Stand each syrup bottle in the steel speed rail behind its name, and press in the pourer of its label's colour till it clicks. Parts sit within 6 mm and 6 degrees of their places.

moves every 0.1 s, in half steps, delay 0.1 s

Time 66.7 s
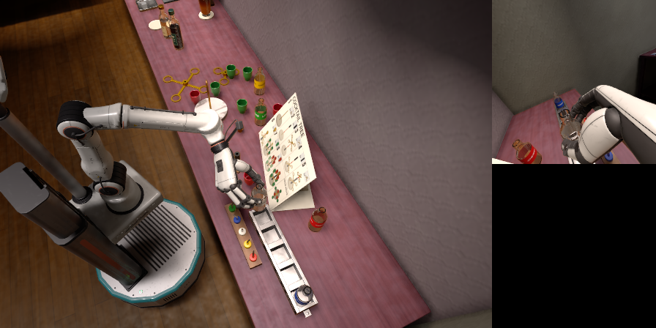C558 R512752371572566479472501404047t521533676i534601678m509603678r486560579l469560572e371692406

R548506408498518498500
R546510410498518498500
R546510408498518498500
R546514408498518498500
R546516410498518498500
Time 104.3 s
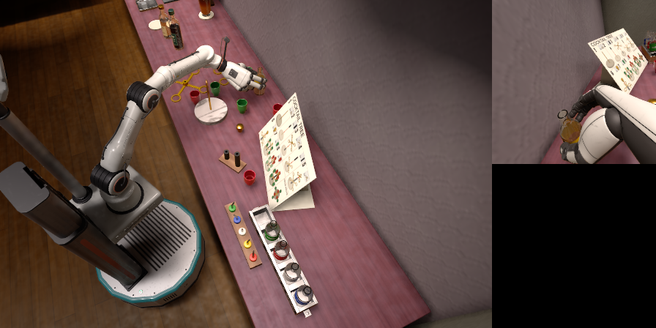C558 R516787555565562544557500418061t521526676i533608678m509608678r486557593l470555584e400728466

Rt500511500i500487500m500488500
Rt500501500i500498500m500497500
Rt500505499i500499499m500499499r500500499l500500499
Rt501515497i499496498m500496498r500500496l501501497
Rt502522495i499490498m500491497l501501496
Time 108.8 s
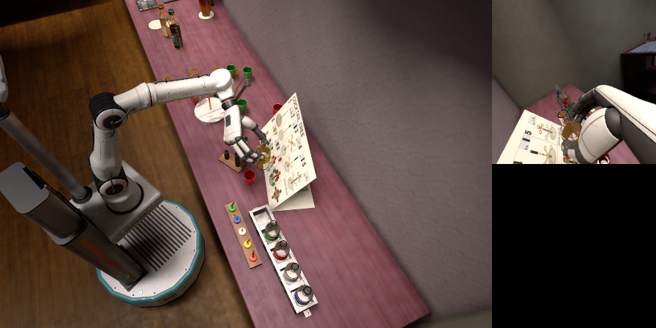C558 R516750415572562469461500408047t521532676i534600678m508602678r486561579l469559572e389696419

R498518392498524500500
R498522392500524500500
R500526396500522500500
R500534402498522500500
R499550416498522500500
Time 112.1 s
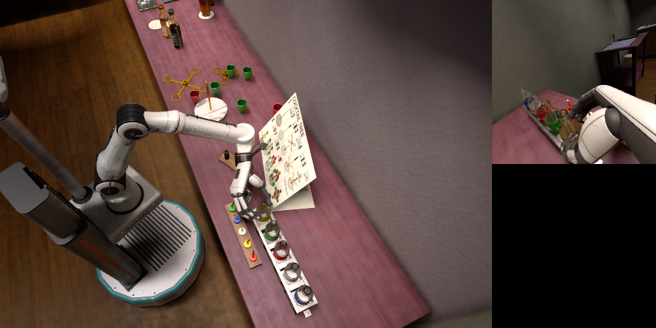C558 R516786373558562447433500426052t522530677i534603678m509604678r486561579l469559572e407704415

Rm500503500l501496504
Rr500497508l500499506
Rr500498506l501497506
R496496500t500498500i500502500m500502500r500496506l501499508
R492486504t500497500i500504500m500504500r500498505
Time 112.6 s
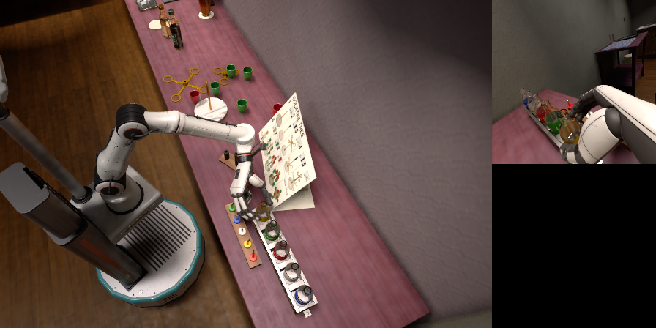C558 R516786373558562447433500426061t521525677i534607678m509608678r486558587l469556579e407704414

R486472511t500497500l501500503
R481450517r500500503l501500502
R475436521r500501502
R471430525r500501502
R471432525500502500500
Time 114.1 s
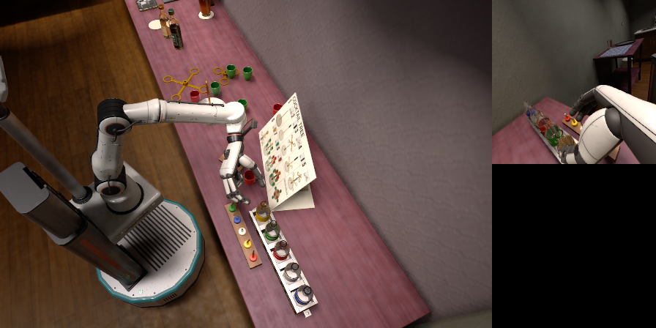C558 R507764380558562447433500426071t521519677i533616680m509606676r486557593l470555585e395698414

Rt501474499i492527497m500464442
Rt500479497i493519496m502483457
Rm501497477
Rm501500490
hold
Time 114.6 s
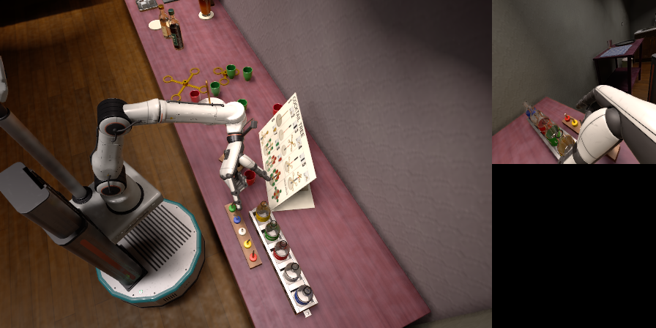C558 R507764380558562447433500426098t521486676i522648676m509562609r486557593l470555585e395698414

R496500500t500506501i499497501m500500498
R484504503502498502500t500512501i499492502
R470508505504494504500t500514501i500488502
R452516508506490506500t500512500i500489500
R436524513506486508500t500511500i500490500
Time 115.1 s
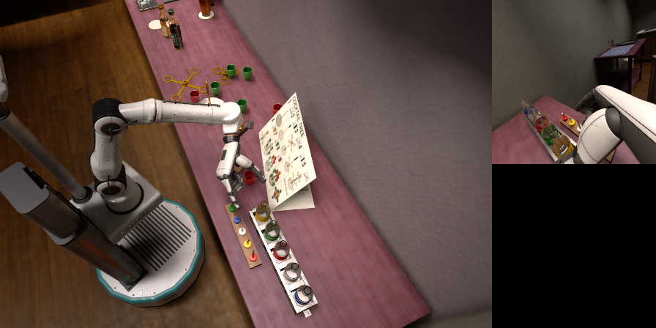C558 R503766381558564450435500424079t522499677i521637679m509562606r486557593l470555585e391697414

R425530515506484510500t500512500i500490500
R419534517508484512500t500512500i500489500
R419540515508486512500t500511500i500490500
R425546515508486512500t500509500i500490500
R440554512506488512500t500509500i500489500
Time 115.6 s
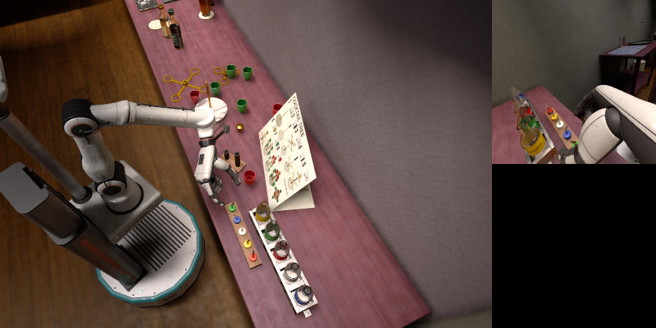C558 R482776386559572463447500415052t521517677i521620678m509562606r486557593l470555585e372692408

R456556508506492510500t500509500i500489500
R476548505504496508500t500509500i500488500
R490534502t500509500i500488500
R498520500t500502500i500494500
Rt500503500i500496500
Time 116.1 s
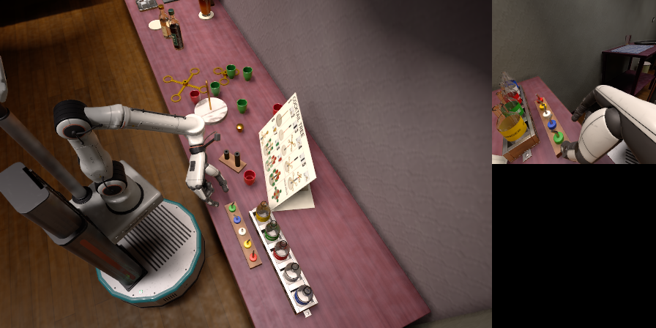C558 R474789388557576469452500412029t521531677i522601678m509562605r486557593l470555585e366691407

Ri500496499
Rt500507499i500491499m500500498r500501498l500500498
Rt500501500i500498500m500501500r500500501l500500499
Rt500501500i499502500m500500501l500500501
R500500502500498500500t500499500l500500501
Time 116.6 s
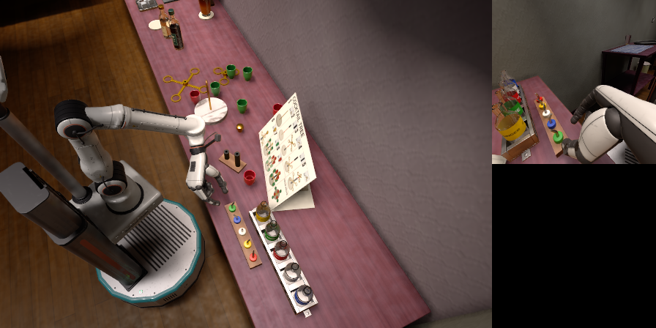C558 R474789388556577469452500412023t521535677i522596678m509562605r486557593l470555584e367691407

hold
Ri500501500
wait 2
R506508496
R516520489
R525534485
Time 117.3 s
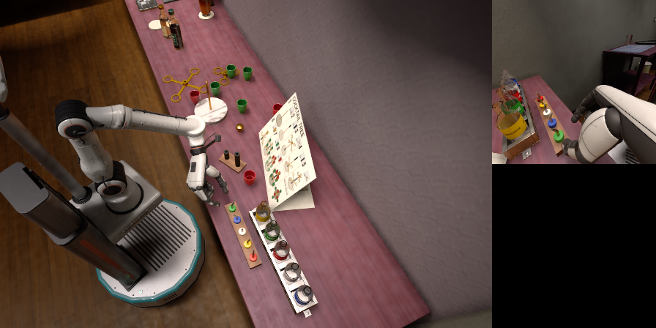C558 R475790388556577470453500412024t521534676i522599678m509562606r486557594l470555585e367691407

R531540483
R529538483
R525532485
R520524489
R514518491
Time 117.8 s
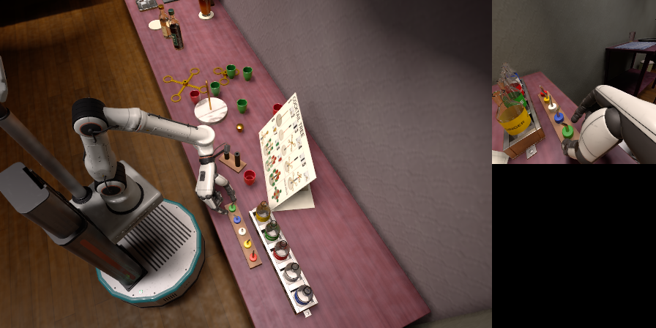C558 R483800383556577469453500412024t521534676i522599678m509562606r486557594l470555585e378693410

R506510496
hold
hold
hold
Rt500502500i500498500
Rt500508500i500492500
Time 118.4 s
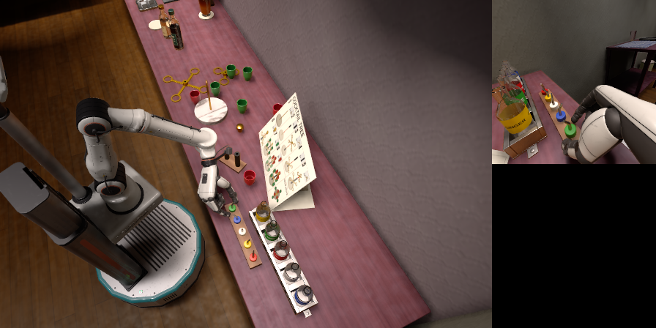C558 R484802383556577470453500412024t521534676i522599678m509562606r486557594l470555585e381693411

Rt500511500i500489500
Rt500511500i501488500
Rt500501499i500498499r500500499
Rt501505498i501494497m500500497r500501497l501501498
Rt501511496i501489496m500499495r500500496l501501496
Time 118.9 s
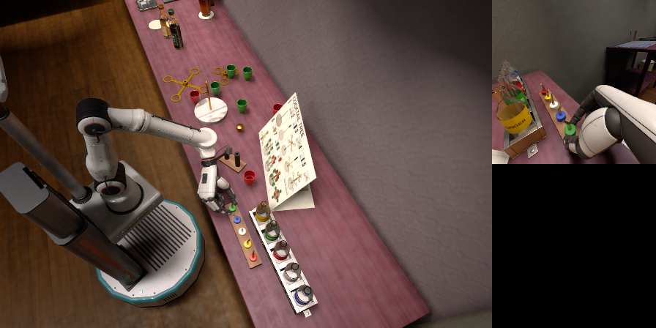C558 R484802383556577470453500412011t521543677i522589679m509562606r486557594l470555585e381693411

Rt501514497i501488497r500500496
R500496500t501513497m500500495r500500496l501501496
R500488500t501513497i502487497m500500495r500500496l501501497
R500476500m500500496r499500496l501501497
R498466500i502487496m500500496r499501496l500500497
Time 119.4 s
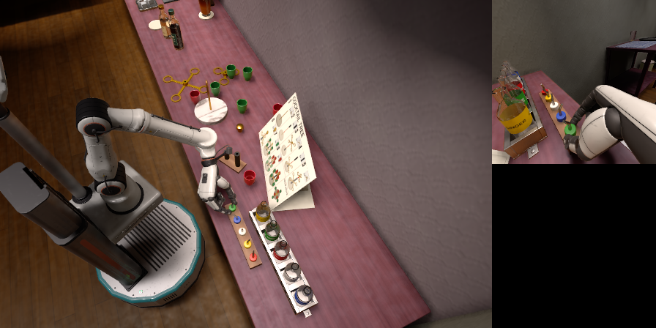C558 R484801383556577470453500412010t522544676i522588678m509561598r486557587l470557579e381693410

R498460500m500500496r500501496l500500497
R500462500m500500496r500501496l500501497
R500472498m500501496r500501497l500501497
R500484498
Rm500502498r499502498l500501498
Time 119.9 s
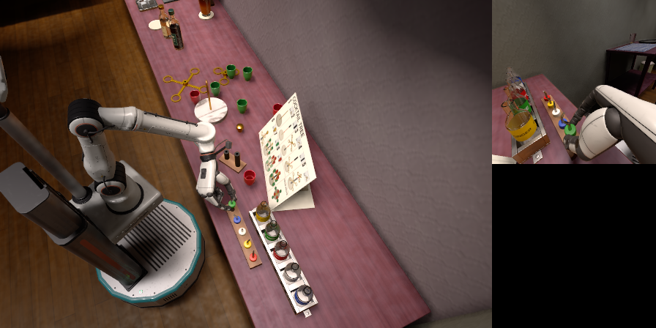C558 R484792383556577470453500412010t522544676i522588678m509562592r486558581l469558574e375692409

hold
hold
R500482500m500501499r500502499
R502460496500496500500
R511436484500490500500
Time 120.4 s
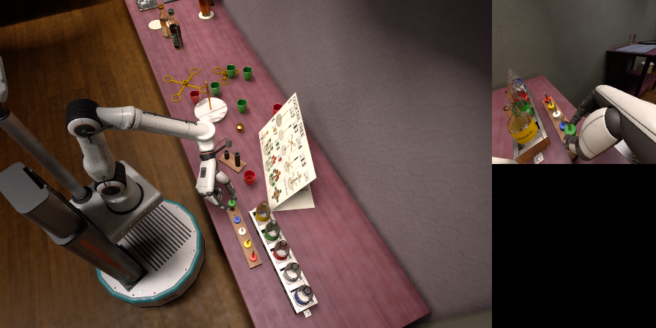C558 R484789382556577470453500412011t522544676i522588678m510564589r486561579l469559572e374692409

R523422469500484500500
R534414459500478500500
R540414450500476498500
R544418444500474498500
R550422440498474498500
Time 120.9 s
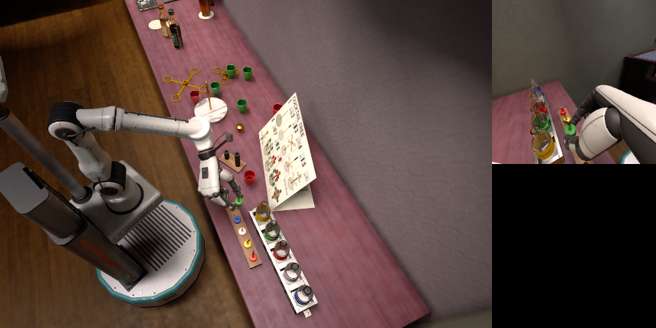C558 R493768373561577482470501405011t522544676i522588678m510565589r486561579l469559572e363691405

R555434436498472498500
R559448432498472498500
R557474432498476498500
R550500442498480498500
R531522465498488498500
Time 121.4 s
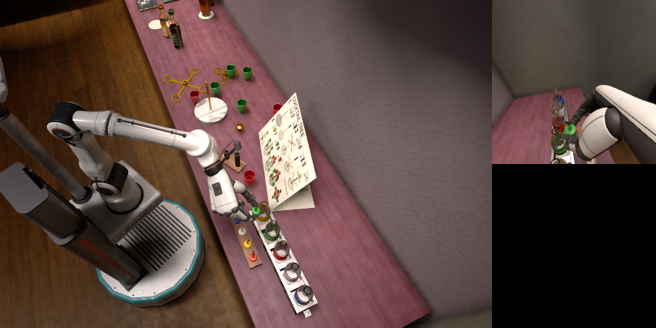C558 R509755356563578497495500400011t522544676i522588678m510565589r486561579l469559572e364691405

R513530485
R502524498500500496500
hold
hold
hold
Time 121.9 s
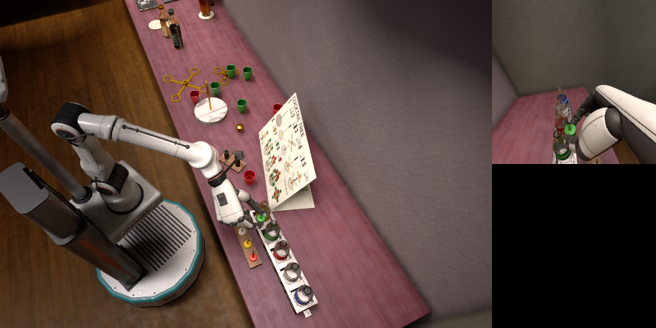C558 R512760353564577500499500400011t522544676i522588678m510565589r486561579l469559572e367691404

hold
hold
R516500499
R534500499
R544502498
R546502498
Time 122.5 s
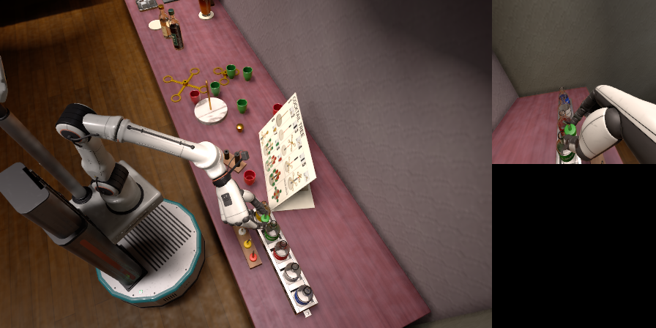C558 R517761353564577499499500400011t522544676i522588678m510565589r486561579l469559572e371692404

R536506499
R520512499
R506514500
R500516500
hold
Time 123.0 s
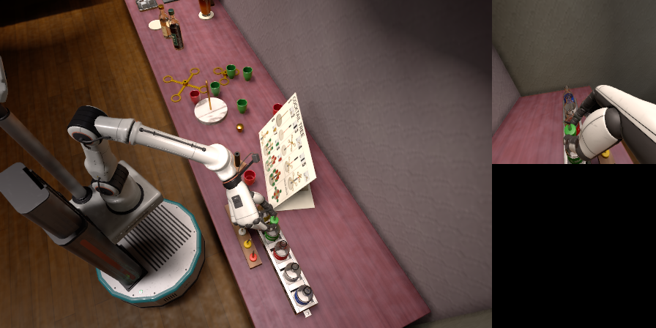C558 R524764352564577499499500400011t522544676i522588678m510565589r486561579l469559572e379693402

hold
hold
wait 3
R496498502
hold
hold
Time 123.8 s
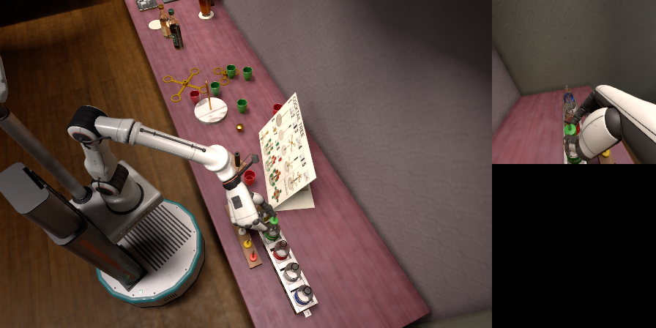C558 R523764352564577499499500400011t522544676i522588678m510565589r486561579l469559572e379693402

hold
R498508500t501517495i502485495m500499500
R498518500t502526491i504476491m500499501r500500501l501500501
R498522500t503528491i505474491
R500520502t503528490i505473490r499500500
R500518502m500500499
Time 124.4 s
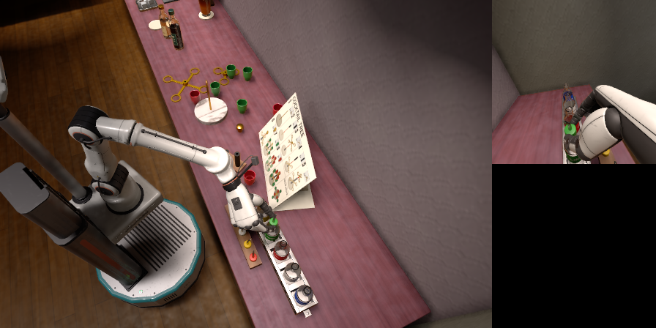C558 R523768352564577499499500400010t522545676i522588678m510564590r486561580l469559573e380693402

R498526500l500500499
R498532500
R500538500500500504500
R500538500
R500534500
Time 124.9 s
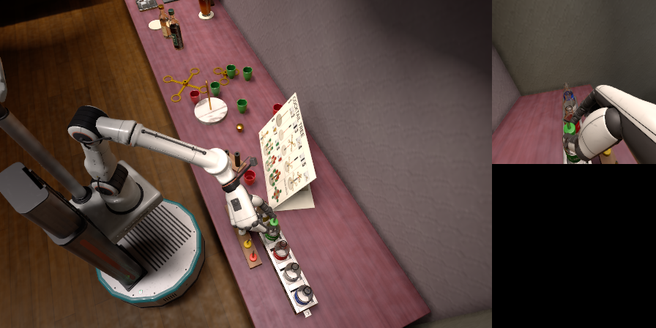C558 R523769352566575499499499400009t525545675i524588678m510563589r485561580l468559572e380693402

R500524502
R500514502
R500500500
R500488500
R500478500
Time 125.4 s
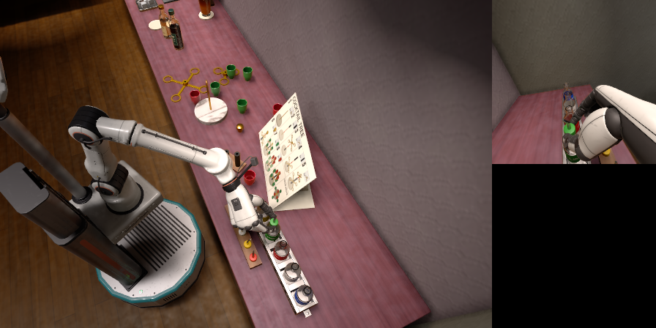C558 R523768352564576499499500400010t524545676i523588677m510563589r485561580l468559572e380693402

R500472502
R498480502t504527491i504472490
hold
R498496500
hold
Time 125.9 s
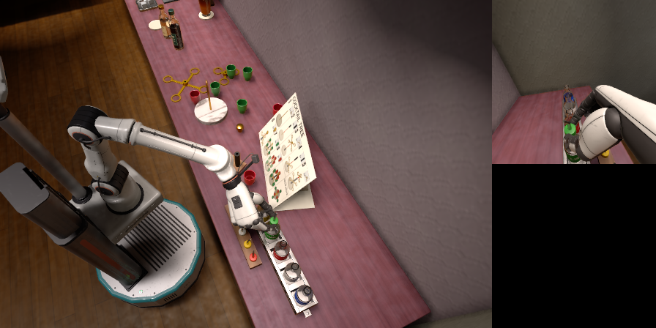C558 R523765352564577499499500400009t522545676i523588678m510563589r485561580l468559572e380693402

hold
hold
hold
hold
Rt505528491
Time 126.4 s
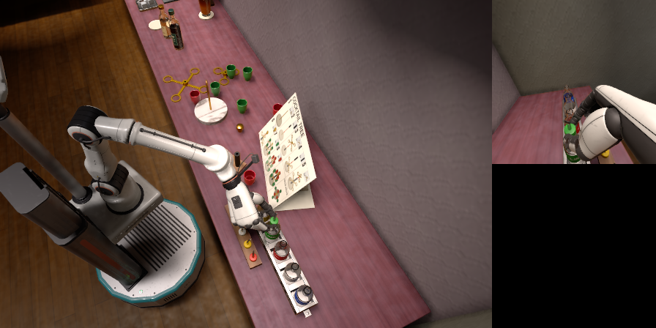C558 R523765352564577499499500400009t522545676i523588678m510563589r485561580l468559572e379693402

R498502502
R498508502
R498512500
R498514500
R498512500t502515496i501484495
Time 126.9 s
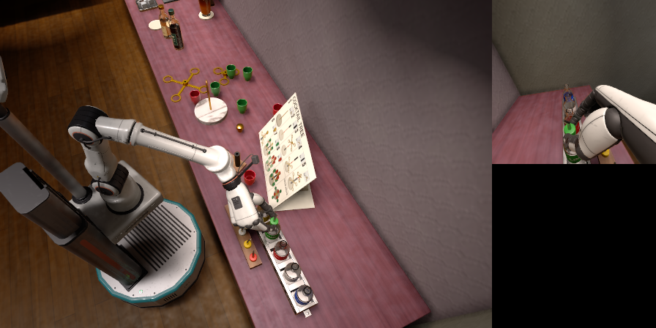C558 R523766352564577499499500400009t523545676i523588678m510563589r485561580l468559572e380693402

Rt500501500i500498500
Rt500499500i500501500
Rt500499500i501502500
Rt500499500i500502500
Rt500498500i500502500
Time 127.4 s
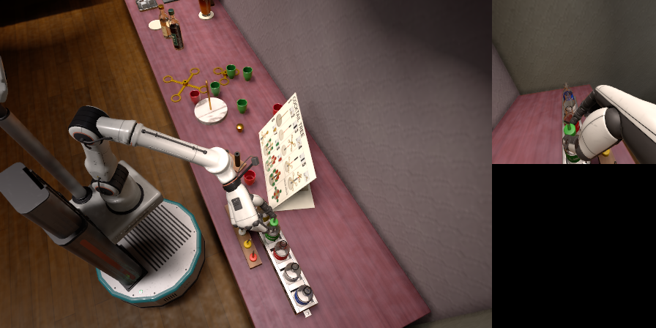C558 R523768352564577499499500400013t523542676i523590678m510563589r485561580l468559572e380693402

Rt500497500i500503500
Rm500500502r500499501l500499501
Ri499502500m500499508r500499502l501498505
Rt499499500m499499508r501497509l500498504
R494492502t499496500i499504500m499500509r501498506l501498507
R484482501m500500503r500499504l501499505
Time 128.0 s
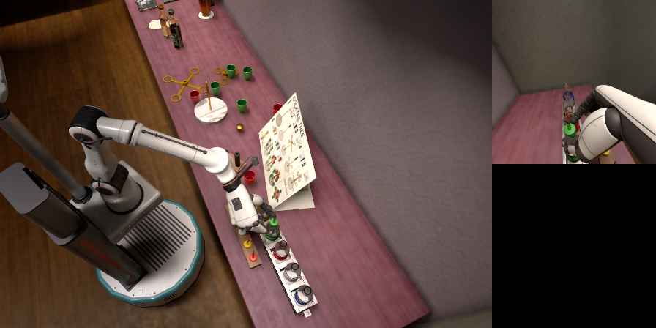C558 R523768352564577499499500400018t523539676i522594678m509562596r486559584l468557576e380693402

R468468503m500500503r500500503l501500504
R452454504500504500500m500500503l501500502
R442456510500508500500t500499500i500501500r500500503l501500502
R437478523500512500500m500500503r500500503l501500502
R433506537500516500500m500500503r500500503l500500502
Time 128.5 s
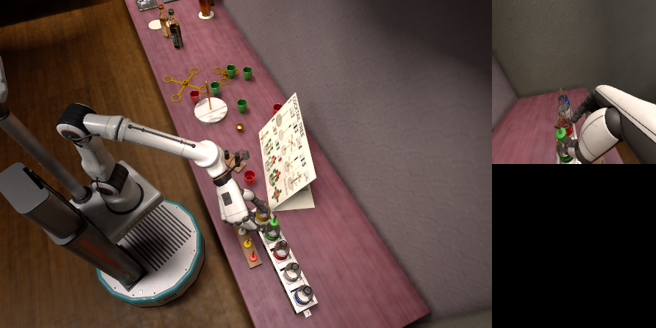C558 R514759353564577497496500400023t522535676i522598678m509562602r486558590l470556582e370691404

R430532547502520500500m500500503r500500503l500499502
R430550553502522502500
R432558555500524502500
R434560553500526502500
R436562551502526502500
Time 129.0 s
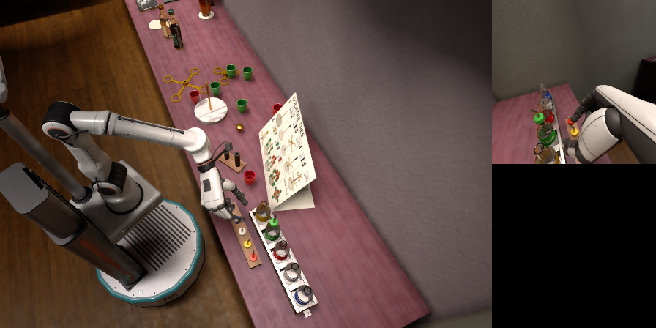C558 R495767364563576485477500403024t522535676i522599678m509562605r486558594l469555585e359691405

R440564546502524502500
R448566540502522502500
R461564530502516502500
R479554515500510502500
R492536504
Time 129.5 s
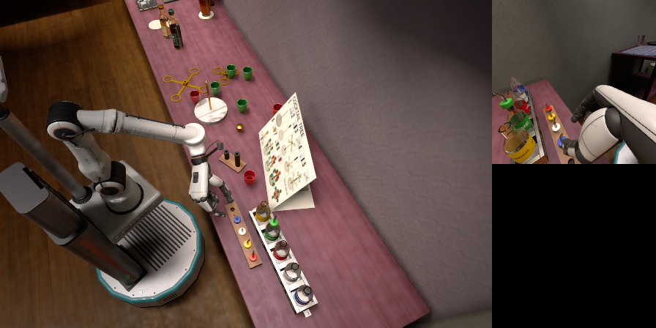C558 R480784375559576472457500410024t522535676i522599678m509562605r486558594l469555585e362691405

hold
R498502500502500502500
R500500500
R500500500
hold
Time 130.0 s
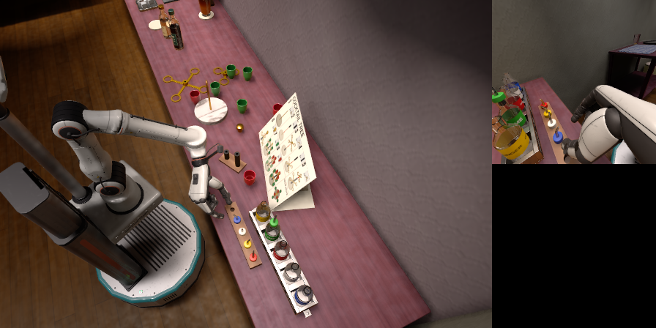C558 R479789375558576471456500410024t522535676i522599678m509562605r486558594l469555585e365691406

R500500500
R508508498
R516520493
R525532487
R531540483
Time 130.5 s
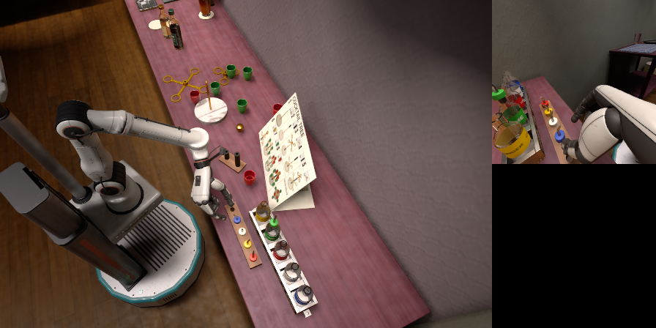C558 R481792374558577472456500410024t522535676i522599678m509562605r486558594l469555585e368691406

R531540485
R527534487
R522526489
R516520493
R508510496
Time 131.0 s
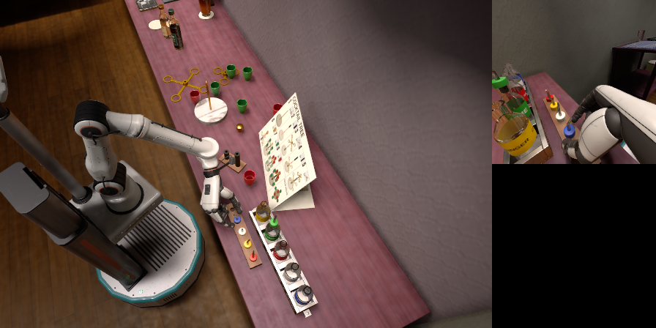C558 R489801370557577472456500410024t522535676i522599678m509562605r486558594l469555585e381693408

hold
hold
hold
Rt500502500i500497500
Rt500507500i500491500
Rt500511500i500487500
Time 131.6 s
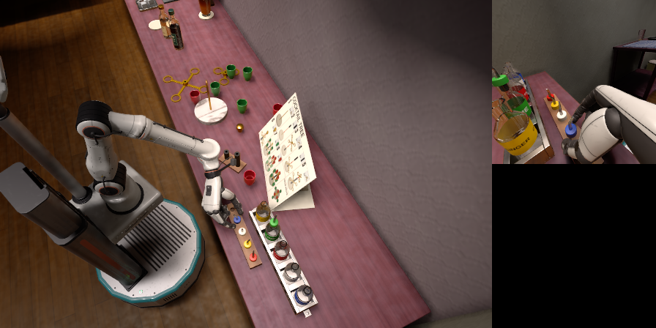C558 R490802370558577472456500410024t522535676i522599678m509562605r486558594l469555585e382694408

Rt499511500i500489500
Rt499503500
Rt500502499i501494498m500500499r500500499l501500499
Rt501508497i502488496m500500496r500500496l501501496
Rt501514496i502485495m500499495
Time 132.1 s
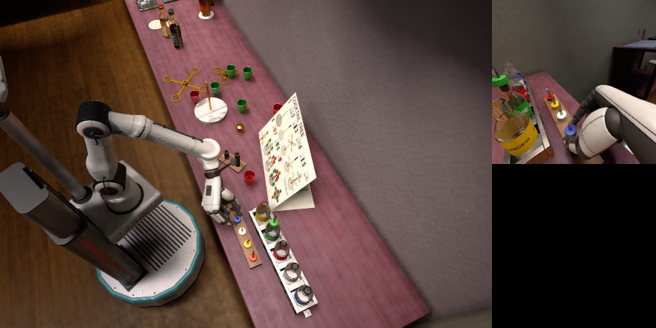C558 R490802370558577472456500410012t521542677i522588679m509562605r486558594l470555585e382693408

R498498500t502515496m500500495r500500496l501501496
R498488500t502517496i502485496m500500495r500500496l501501496
R498478500m500500496r500500496
R500466500t502516496m500500496r499501496l500501497
R500460500i503484495m500500496r499501496l500501497
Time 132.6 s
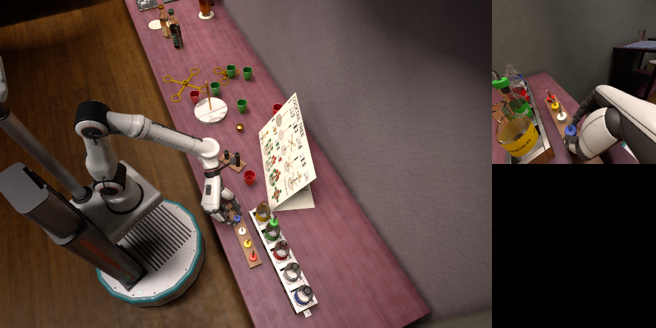C558 R489800370558577472456500410010t521543677i522587679m509562597r486557587l470557578e381693408

R498462500m500500496r500501496l500501497
R498472500m500500496r500501496l500501497
R500482500m500501496l500501497
Rr499502498
hold
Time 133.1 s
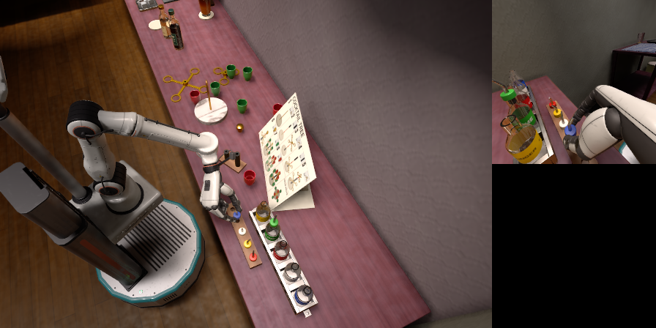C558 R489792370558577472456500410011t521543677i523587679m510563591r486559581l469559573e376692407

hold
hold
hold
R500500500
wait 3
R500482498
R502462494
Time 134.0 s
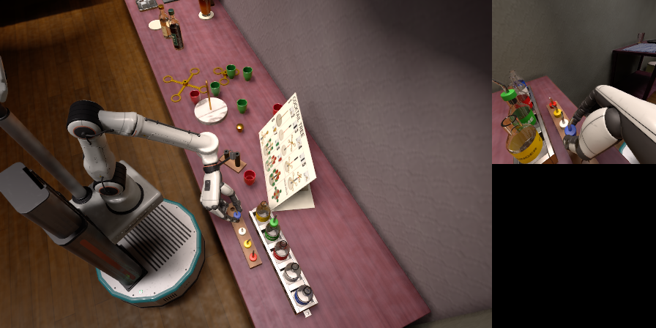C558 R490792370558577472456500410011t521543677i523587679m510563590r485560580l469559572e376692407

R507442484500498500500
R517428471500496500500
R528426455500496500500
R538432440500496500500
R543440430498494500500
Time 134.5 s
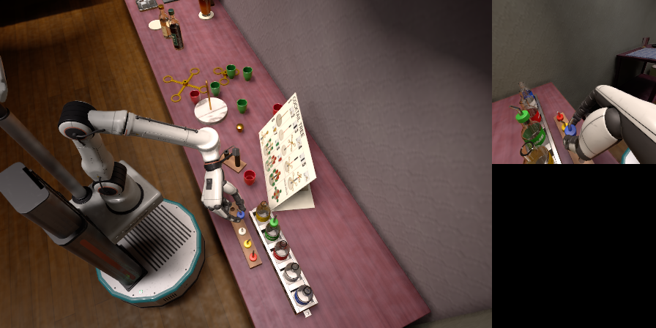C558 R495775362558577474458500409011t521543677i523587679m510563590r485560580l469559572e371692406

R545446426498494498500
R547452424498494498500
R549456422498492498500
R549460420498492498500
R549464420500492498500
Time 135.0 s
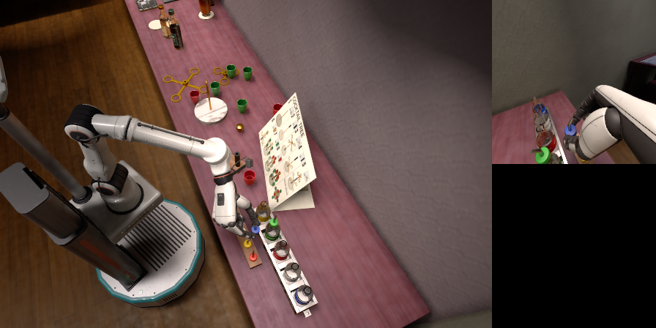C558 R508761342559577478465500406011t522543677i523587679m510563590r485560580l469559572e377692403

R551464420498492498500
R551466418498492498500
R551470420498492498500
R553476418498492498500t503515496i502485495m500501499r500501499
R555488418498492498500
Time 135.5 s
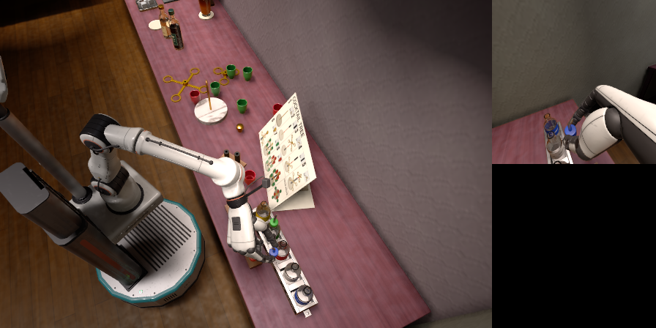C558 R523753319561578483472500404011t522543677i523587679m510563589r485560580l469559572e389696397

R553502420498494496500
R547518426498496496500
R540530438498496498500
R525536465
R511534486
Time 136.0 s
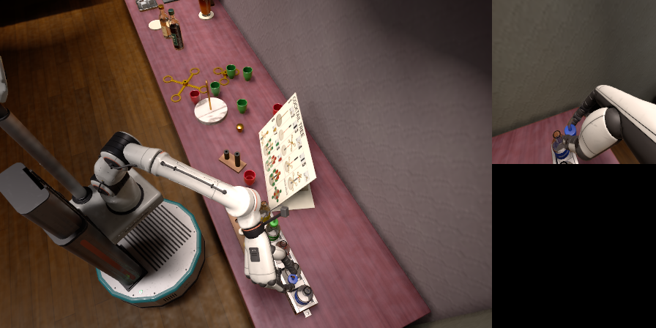C558 R536756300561578486478500403011t523543677i522587678m510564589r486561579l469559572e405704386

R502520500498500496500
R500506502
hold
hold
hold
hold
